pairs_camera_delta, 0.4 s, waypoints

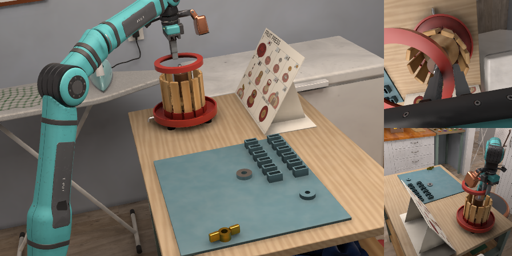R -66 -274 1900, 11 89 43, -22 -40 89, 20. Base. Camera 820, -11 -90 -43

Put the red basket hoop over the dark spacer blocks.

position x=+4 y=+18 z=+67 grip=-20 | base forward=+0 left=+0 turn_left=+0.0
